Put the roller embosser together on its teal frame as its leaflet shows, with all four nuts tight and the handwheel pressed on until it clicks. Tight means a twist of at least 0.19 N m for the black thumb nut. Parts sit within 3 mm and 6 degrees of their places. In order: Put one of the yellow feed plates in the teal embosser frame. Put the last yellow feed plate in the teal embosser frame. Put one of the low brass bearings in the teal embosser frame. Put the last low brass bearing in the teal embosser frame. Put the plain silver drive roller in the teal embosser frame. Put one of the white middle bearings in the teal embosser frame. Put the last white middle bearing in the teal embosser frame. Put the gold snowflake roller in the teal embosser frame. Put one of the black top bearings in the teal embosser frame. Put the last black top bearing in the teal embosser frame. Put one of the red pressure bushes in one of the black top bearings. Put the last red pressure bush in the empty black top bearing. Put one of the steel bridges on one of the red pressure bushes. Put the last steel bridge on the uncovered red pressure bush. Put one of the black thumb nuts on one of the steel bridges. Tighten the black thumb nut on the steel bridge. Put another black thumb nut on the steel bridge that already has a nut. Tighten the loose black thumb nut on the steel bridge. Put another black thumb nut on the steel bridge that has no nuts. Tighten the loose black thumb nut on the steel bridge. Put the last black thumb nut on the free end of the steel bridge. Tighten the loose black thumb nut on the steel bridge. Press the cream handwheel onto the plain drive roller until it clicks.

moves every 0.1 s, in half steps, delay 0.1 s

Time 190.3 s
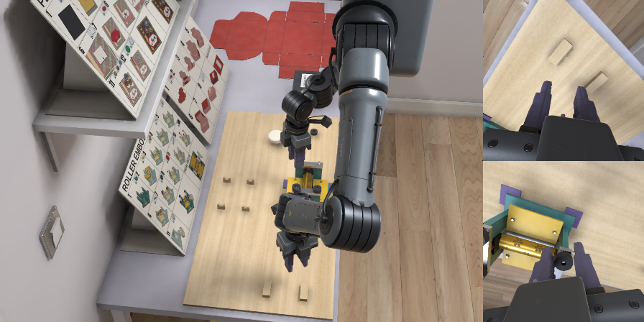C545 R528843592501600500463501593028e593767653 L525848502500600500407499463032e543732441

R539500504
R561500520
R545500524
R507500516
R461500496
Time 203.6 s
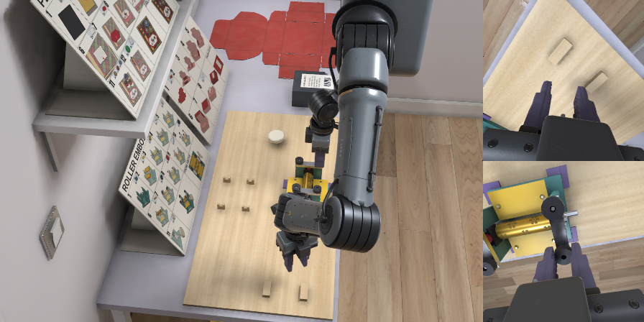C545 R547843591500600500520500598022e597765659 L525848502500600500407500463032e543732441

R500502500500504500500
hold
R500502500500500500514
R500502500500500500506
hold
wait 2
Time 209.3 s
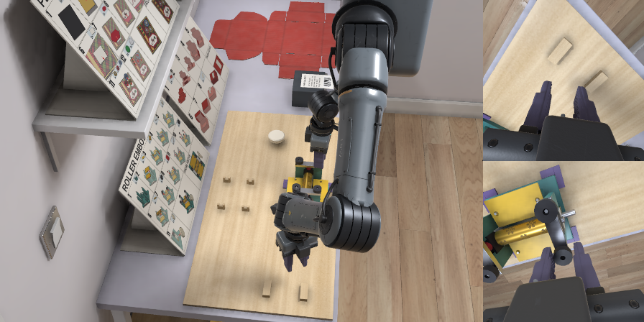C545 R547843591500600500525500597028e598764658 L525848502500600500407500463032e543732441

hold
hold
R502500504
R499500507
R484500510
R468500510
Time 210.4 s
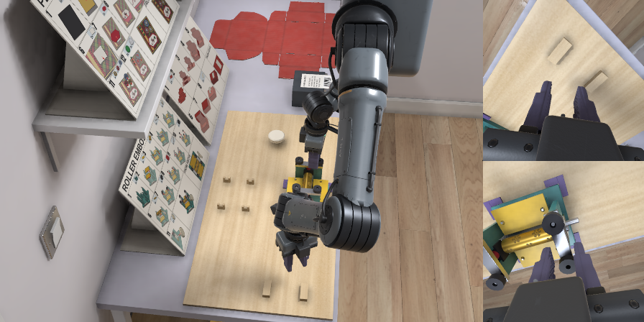C545 R545843591500600501525499597029e596765657 L524848502499600500407499463032e543732441

R516500508
R468500520
R441500518
R448500509
R484500492
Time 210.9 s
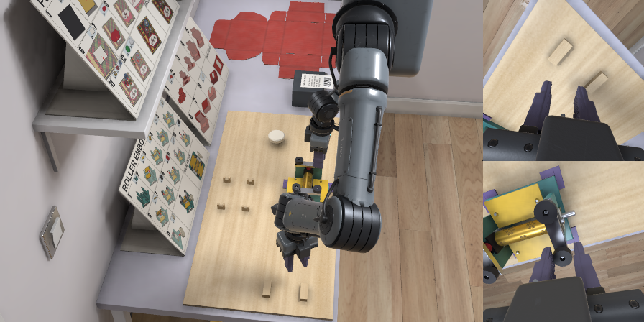C545 R545843592500600500524500597029e598764657 L525848502500600500407500463032e543732441

R531500482
R562500482
R552498491
R518498507
R468500520
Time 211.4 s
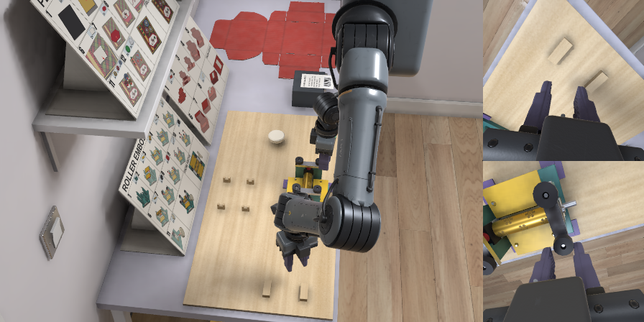C545 R552843589500600500524500597028e596764660 L525848502500600500407500463032e543732441

R438502518
R448502509
R484500492
R532500480
R562500482
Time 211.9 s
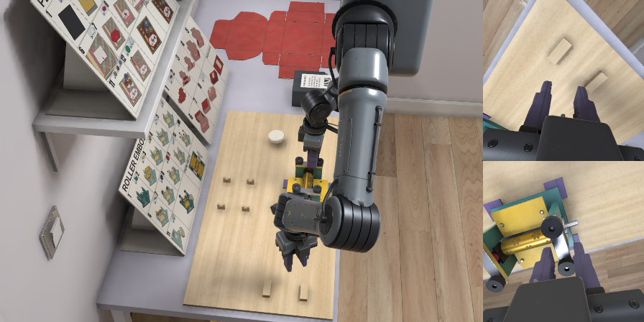C545 R543843592500600500525500597029e597765656 L525848502500600500407499463032e543732441

R553500492
R516498506
R466500519
R441500518
R451500509
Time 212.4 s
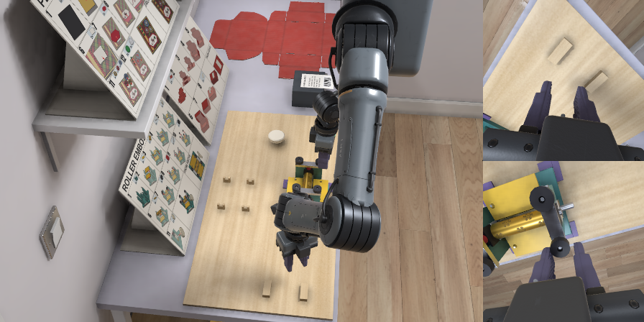C545 R549843591500600500524500597029e598764659 L525848502500600500407500463032e543732441

R484500492
R531500482
R562500482
R553500490
R515500507
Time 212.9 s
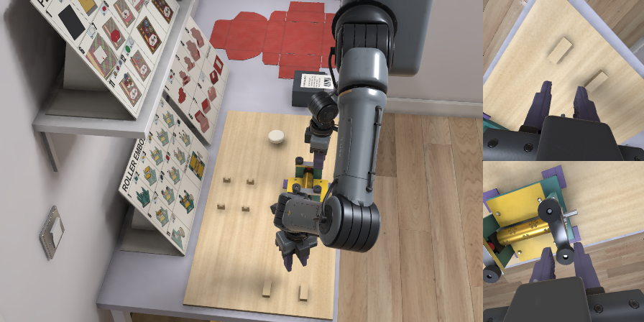C545 R549843590500600501524499597029e596765659 L524848502500600500407500463032e543732441

R466500519
R439500520
R450500507
R484500492
R531500482
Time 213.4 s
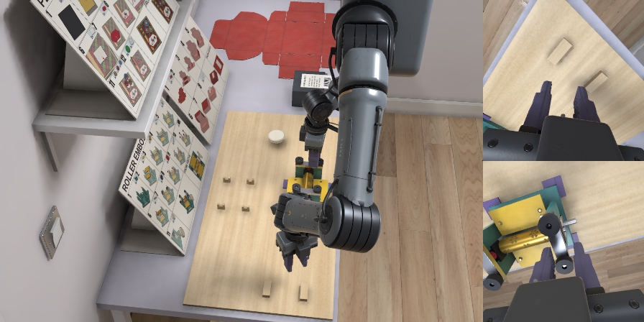C545 R543843592500600500524500597028e598765656 L524848502499600500407499463032e543732441

R562500482
R552500491
R519500505
R486500517
R471500513
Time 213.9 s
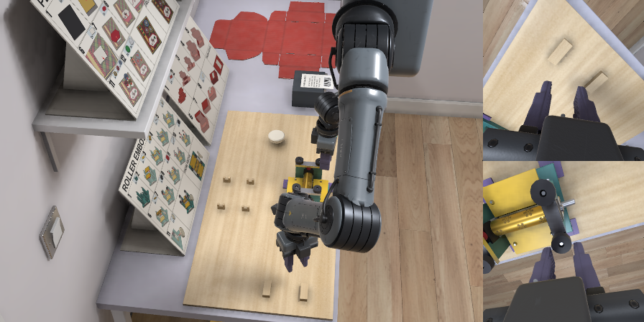C545 R552843590500600500524500597028e597764661 L525848502500600500407500463032e543732441

R474500507
R484500500
hold
hold
hold
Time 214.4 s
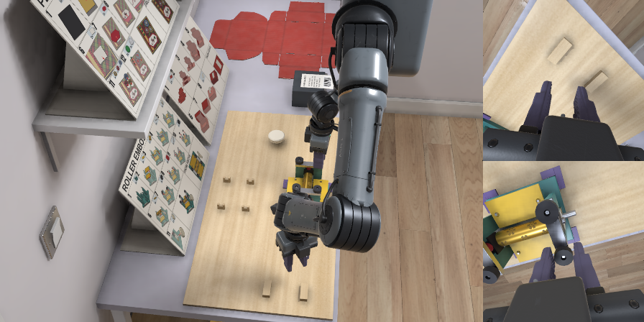C545 R547843591500600500525500597028e597764659 L525848502500600500407499463032e543732441

hold
R500500500500500500472
hold
hold
hold
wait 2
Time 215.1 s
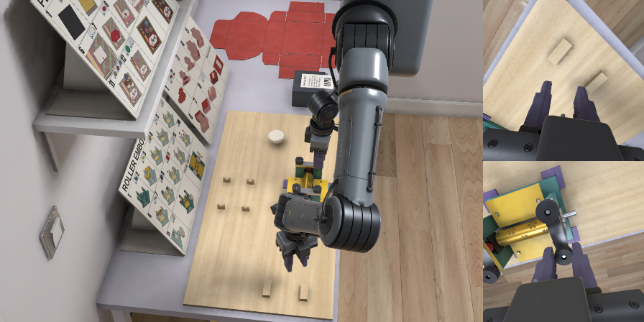C545 R547843591500600500524500597024e597764659 L525848502500600500407500463032e543732441

R500500500500524500500
R500500500500568500500
R498500499500600500500
R498500499500610500500
R500500497500610500500e536498439
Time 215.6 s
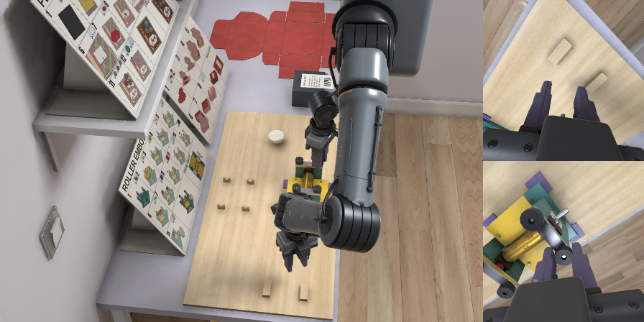C545 R547843591500600500563500578024e600765653 L525848502500600500407500463032e543732441

R500500497502610501500
R500500497500610500500
R498500496499612502500e552478410
R498500499500590500500
R499500502502546501500
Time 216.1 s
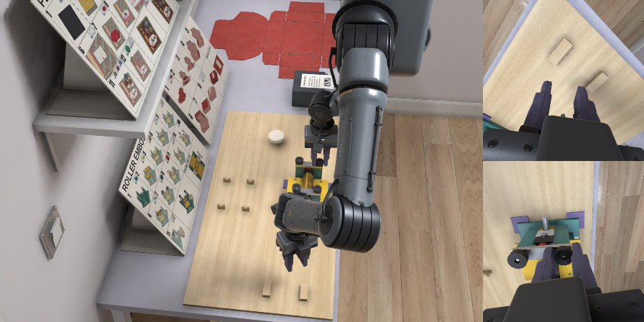C545 R547843591501600500599499487024e612762634 L525848502500600500407500463032e543732441

R499500502
R499500502500502500500
hold
hold
R499500502500526500500
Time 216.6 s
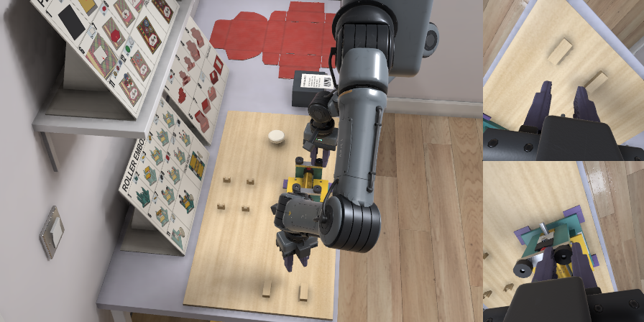C545 R547843591500600500595500467024e614761629 L525848502500600500407500463032e543732441

R499500502500546500500
R498500499500534500500
hold
hold
hold
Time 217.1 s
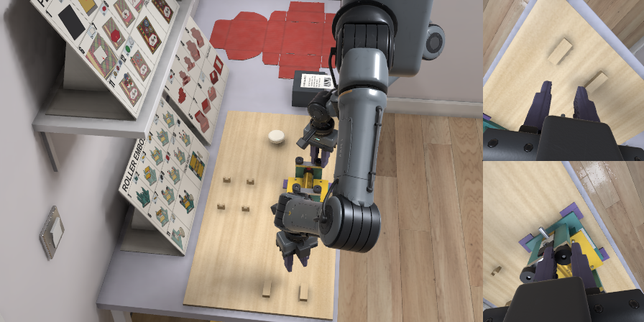C545 R547843591501600500585500447023e616759623 L525848502500600500407500463032e543732441

R499500502500500500514
R499500502500500500510
hold
hold
R500500500500498500500
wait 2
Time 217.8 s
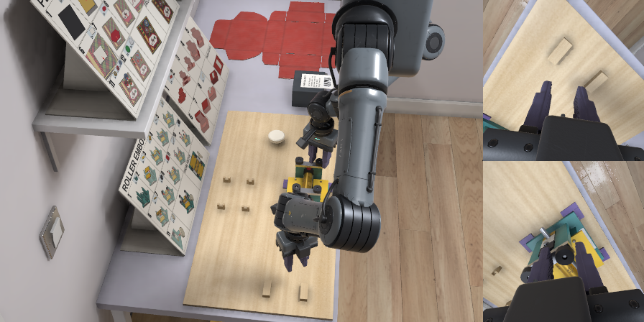C545 R547843591500600500585500447033e616759623 L525848502500600500407500463032e543732441

hold
R497480503501496498540
R494464510504490498500
R484474531507474498500e465520510
R474494553511456496500e480504462
R468506570515444494500e487494434
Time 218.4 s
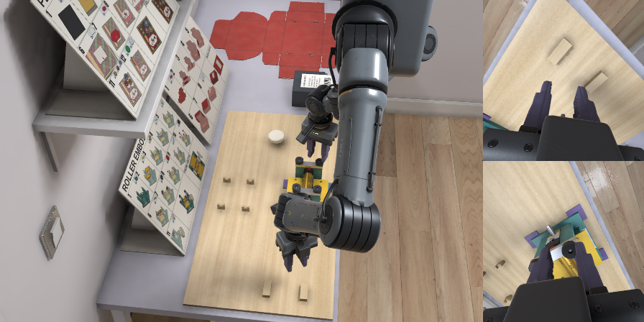C545 R546838595501600503590500456034e611762625 L525848502499600500407499463032e543732441

R465512583521434494500e484496450
R456518593524428496500e489500473
R453522594523426501500e499500502
R454524589522426505500e510506550
R452526588522426508500
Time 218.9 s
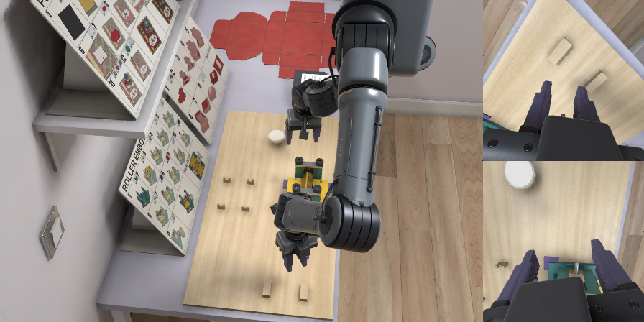C545 R534842617497598521599500517073e609761616 L524848502499600500407499463032e543732441

R450530588519426511500
R449534585517424514500
R454538576516428516500
R459542565513432516500
R470542542507446514500
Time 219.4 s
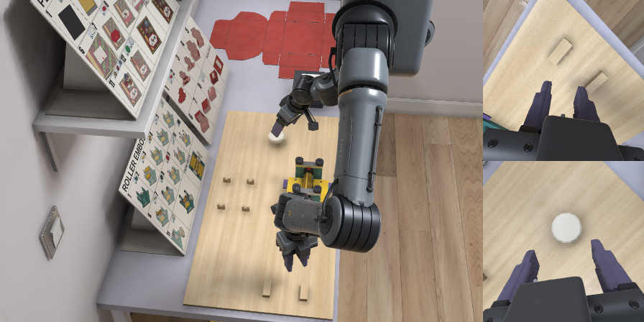C545 R521851641469591527565499576073e613761643 L525848502500600500407500463032e543732441

R486536523502464510500
R495526506499480504500
R499512502
hold
hold
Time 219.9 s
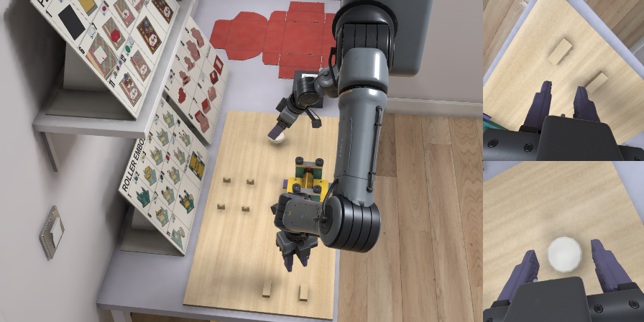C545 R517859647456588519539499592073e612759654 L525848502500600500407500463032e543732441

hold
hold
R498522499499500502500
R497540497500498503500
R497540497
R501532498500500500500
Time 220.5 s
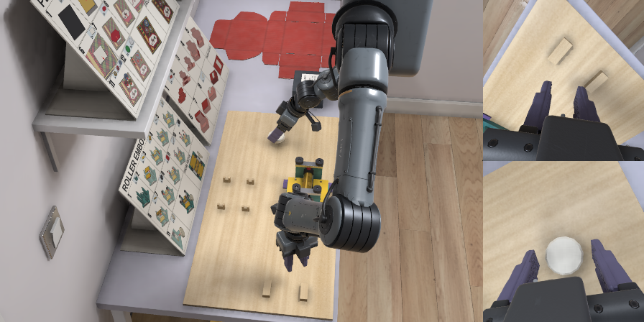C545 R516864647455587519539500592073e610761653 L525848502500600500407499463032e543732441

R503522500
R501514498
hold
hold
hold
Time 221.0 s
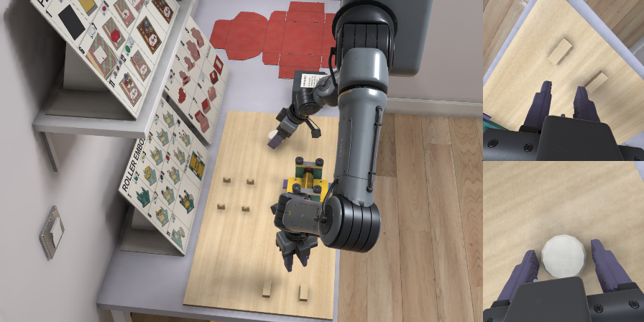C545 R517869647455587519539500592073e607762652 L525848502499600500407499463032e543732441

R500500500500500500460
R500500500500500500460
R500500500500500500460
hold
R500500500500500500460
R500500500500500500490
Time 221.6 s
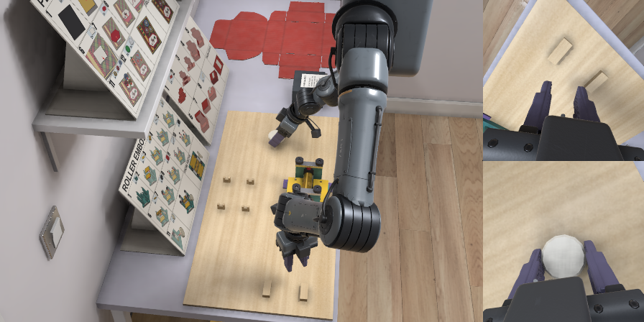C545 R517869647455587519539500592055e607762652 L525848502500600500407500463032e543732441

R500496500498500499490
R501480498489506491490
R507462495477514484500
R513452487465520479500
R524452478458524475500
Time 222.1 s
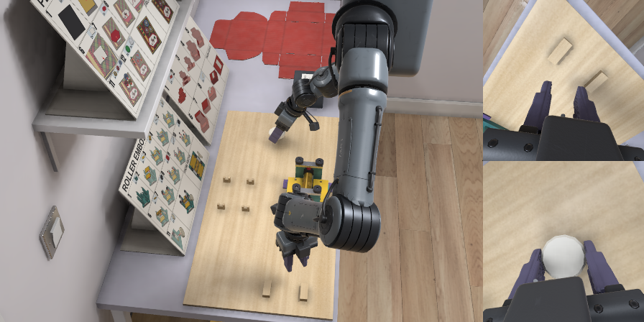C545 R518863645463592511545508589054e610761653 L525848502500600500407500463032e543732441

R533462470454526474500
R543476458451526475500
R552492450445528475500e484518429
R553506443440530478500e467522446
R551514439437530481500
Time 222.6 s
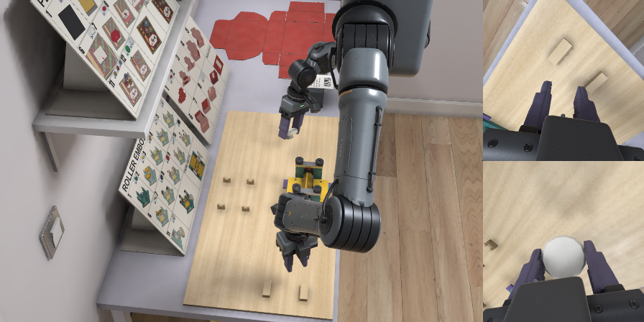C545 R528856635483595473570531565054e612762639 L525848502500600500407499463032e543732441

R548518436436530483500
R541518435435532487500e463516516
R534518434433532493500e470510542
R527516437434530497500e465510557
R519510440440528500500e454510555
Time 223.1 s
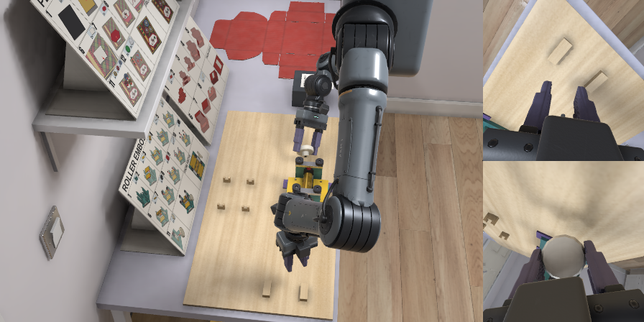C545 R540861618477566428586548517054e603766639 L525848502500600500407499463032e543732441

R509506445450526500500e447510544
R503502459470516501500e467506524
R500500472e491502508
R500500484497502500500
hold
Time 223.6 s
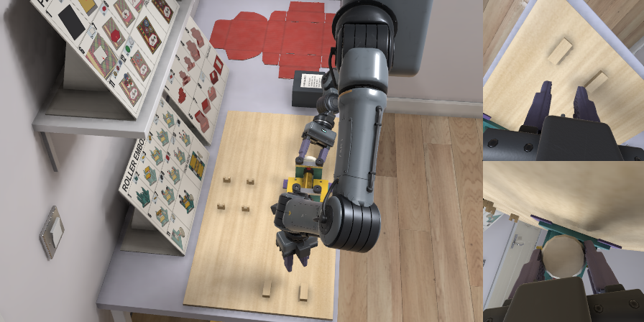C545 R541862606465542416586550489054e594768649 L525848502500600500407499463032e543732441

R500500500500500500500
hold
hold
R500500497
R499502494502502501500
R499502492
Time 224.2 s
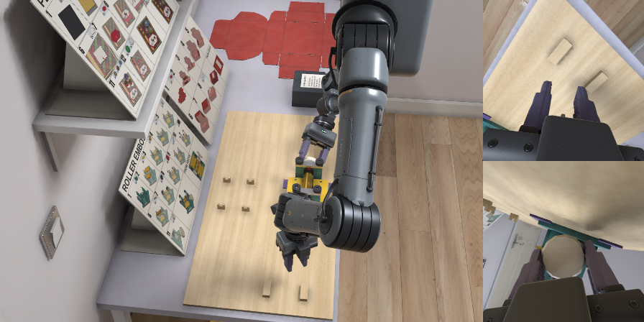C545 R541862606464542417586550488054e594768648 L525848502500600500407500463032e543732441

R499500489e510498501
R498500490e507498504
R499500489e504498501
R500498487
R499500489
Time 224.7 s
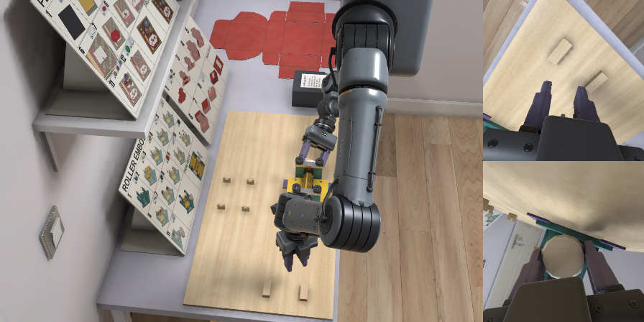C545 R541862603464542417586550488054e596768648 L525848502500600500407499463032e543732441

R499500489
R499500489
R499500489
R498500490
R499500489
